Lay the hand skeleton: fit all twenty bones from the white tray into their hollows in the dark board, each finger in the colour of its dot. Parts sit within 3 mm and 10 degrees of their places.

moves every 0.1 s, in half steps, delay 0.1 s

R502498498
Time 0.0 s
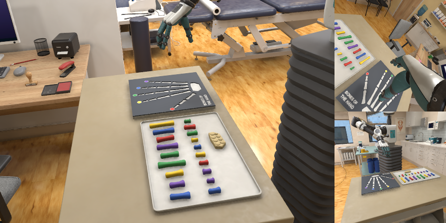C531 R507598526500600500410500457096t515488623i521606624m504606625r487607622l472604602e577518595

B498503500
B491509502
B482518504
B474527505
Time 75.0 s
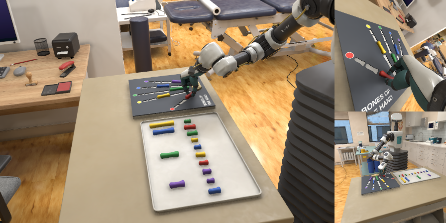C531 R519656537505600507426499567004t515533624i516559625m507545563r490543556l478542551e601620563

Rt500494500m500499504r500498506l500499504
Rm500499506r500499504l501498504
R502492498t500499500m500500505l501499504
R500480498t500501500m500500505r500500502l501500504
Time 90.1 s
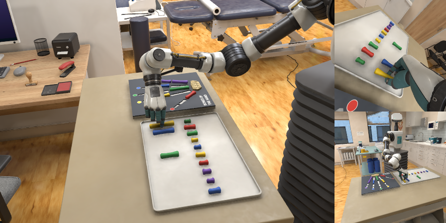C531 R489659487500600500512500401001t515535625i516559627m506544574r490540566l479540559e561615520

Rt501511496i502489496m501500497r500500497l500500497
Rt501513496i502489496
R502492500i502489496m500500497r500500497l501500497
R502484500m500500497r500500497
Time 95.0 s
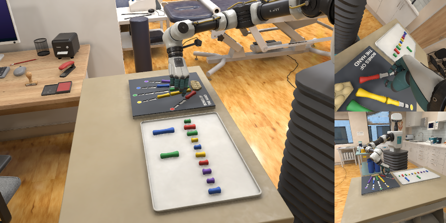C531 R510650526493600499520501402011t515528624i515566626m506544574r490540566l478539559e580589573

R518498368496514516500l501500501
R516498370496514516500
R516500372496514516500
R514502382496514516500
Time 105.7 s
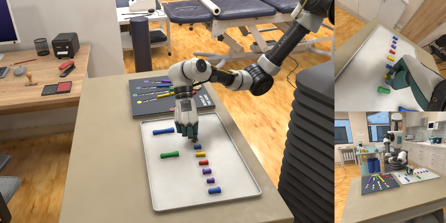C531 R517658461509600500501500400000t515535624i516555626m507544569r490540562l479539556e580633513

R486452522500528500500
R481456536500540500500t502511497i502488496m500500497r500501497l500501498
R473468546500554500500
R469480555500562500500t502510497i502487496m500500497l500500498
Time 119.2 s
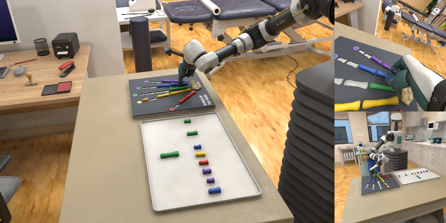C531 R509656562474597502507500600001t515535624i516557625m507545563r490543556l478542551e593610569

Rm500499502
Rt501505499i501494498r500499501l501499501
hold
R502496498500498500500
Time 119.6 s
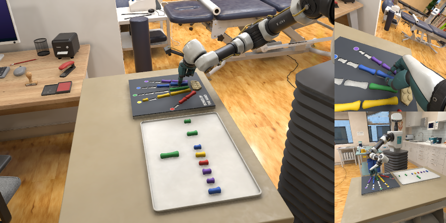C531 R509655562474597502507500600001t516535624i516558625m507544565r490542557l478541552e593609569

R502498498500494500500
R502500500500494500500
R502504500500496500500
R502504500
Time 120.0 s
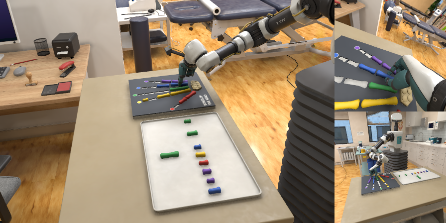C531 R509656562474597501505500600001t516535624i516557625m507544565r490542557l478541552e593608570

R502502498
hold
Rt500505499i501496499m500500501r500500501l500500501
hold
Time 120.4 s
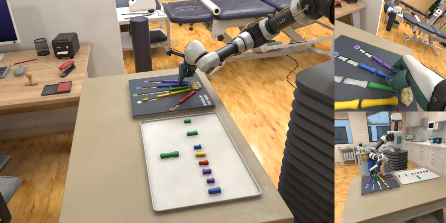C531 R509657562474597501504500600001t516535624i516557625m507544565r490542557l478541552e594608570

Rt500503499i501497499
Rt500501500i500499500
Rt500499500i499501500m500500499r500500499l500500499
Rt500496500i499503500
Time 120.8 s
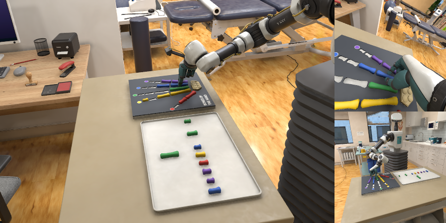C531 R509657562474597501504500600001t516535624i516559626m507544566r490542558l478541553e594608570

Rt500494500i499504499
Rt500493500i500506500m500500502r500499503l501499502
Rt499493500i499505500m500500504r500497503l501498503
Rt499494500r500499506l501499505
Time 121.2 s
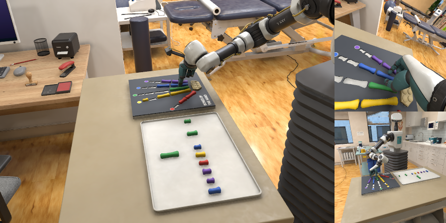C531 R509657562474597501504500600009t516529624i516564625m507544566r490541559l478540553e594608570

R500496498
R500486498m499500502r500501503l500500503
R500474496500498500500m499499506r500500503l500500503
R502466482500488500500t500504500i501495499m500499505r500500501l500500501
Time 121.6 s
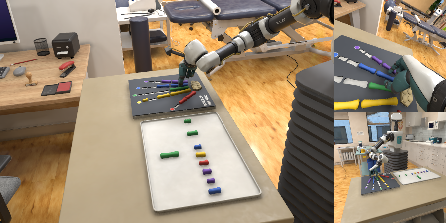C531 R509656562474597501504500600014t515525624i515566625m506544570r490540564l479539558e593608570

R505468464500476500500t501510499i502491498m500500501r500500498l500500498
R509474442500462498500t501512498i502489497m500500497l501500497
R511482424500450498500t500499501i499504501m500500501r500500501l500500501
R510490406500438498500m500500502l500500502
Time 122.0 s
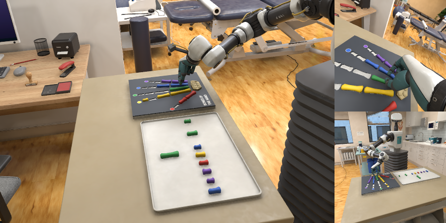C531 R510650554475597497486500599000t516535623i517556623m506543571r490540563l479539557e592599575

R510496398500432498500t499494501
R510498392502428498500l500500501
R510498390502428500500m500500501
R508498388500428500500
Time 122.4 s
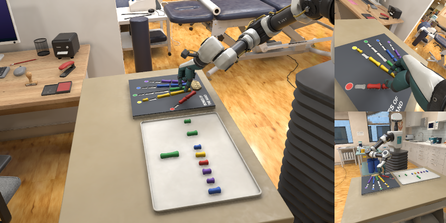C531 R512650535480597487445500583010t515529624i515565625m506543574r490540566l479539559e597606573

R508498390500428500500
R508498390502428498500
R510498390502428500500
R510498388502428500500
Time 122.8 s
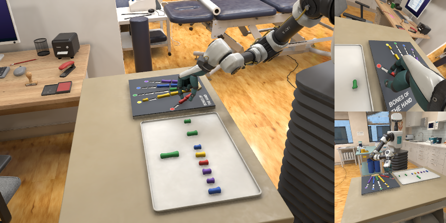C531 R514650511490597480410500543010t515529624i515565625m506543575r490540566l478539560e603625558

R510498392502428500500
R510498390502428500500
R510498390502428500500
R510498390502428500500
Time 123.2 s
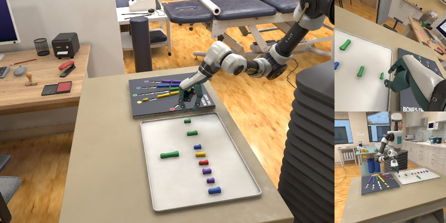C531 R516650493499598479400500503010t515529624i515565625m506543575r490540566l478539560e604633545

R510498392502428500500
R510496390500428500500
R510498390500428500500
R510496388502428500500
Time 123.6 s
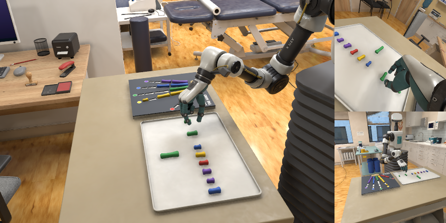C531 R518650472509598481410500457011t515529624i515565625m506543575r490540566l478539560e600639526

R512498390502428502500
R512496390500428502500
R512498392500428502500
R512496390500428502500
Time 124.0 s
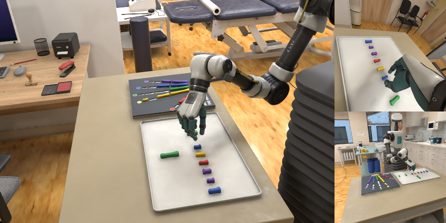C531 R520650451515598488440500420011t515528624i515565625m507543575r490540566l478539560e593639505

R514498392502430502500
R514500396500434502500
R512506408500442502500
R509514428500452502500
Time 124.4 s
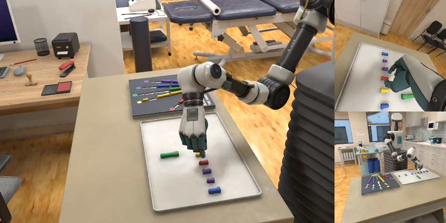C531 R522651431518598497482500402011t515528624i515565625m506543575r490540566l478539560e585632484

R509522448500464502500
R506526472
R504526488
R502522500500500502500
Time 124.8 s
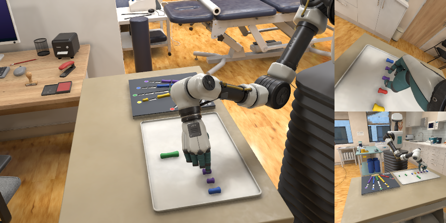C531 R523655422518598501502500400011t515528624i515565625m506543575r490540566l478539560e582626475

R502518500
hold
R502502500500500500500
hold
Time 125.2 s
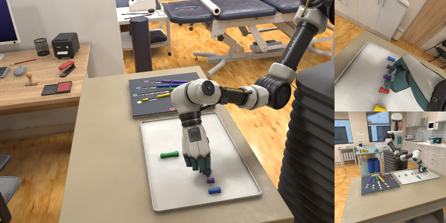C531 R523659422517598501503500400011t515528624i515565625m506543575r490540566l478539560e583626475

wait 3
R500500498t500505500i500495500
R500502498498502500500
Ri501494500
Rt500504500i501494500
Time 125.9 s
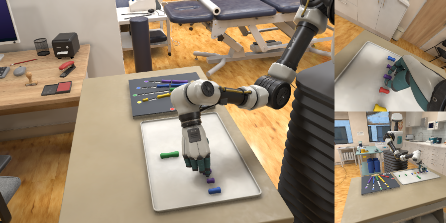C531 R523659422517598500502500400005t515532624i515561626m506543575r490540566l478539560e583626476

Ri501494500
R502498500t500504500i501494500
Rt500503499i500496498m500500499
Rt501507498i501492497m500500497r500500498l501500498
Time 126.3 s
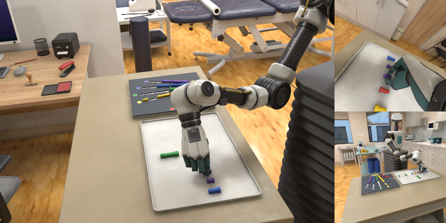C531 R523659422517598500502499400001t515534625i516557627m506543575r490540566l478539560e583627476

Rt501511496i502489495r500500497
Rm500500497l501500497
Rt501512496i502488496m500500497r500500497
R504498500m500500497r500500497l501500497
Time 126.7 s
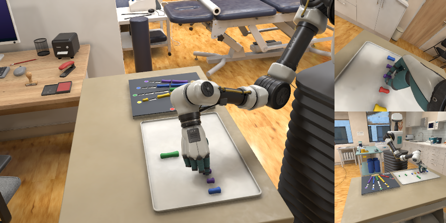C531 R523660422517598500502499400000t515535624i516556625m507543571r490540563l479539557e583627476

Rm500500497r500500497
hold
Rm500500497r500500497l500500498
hold
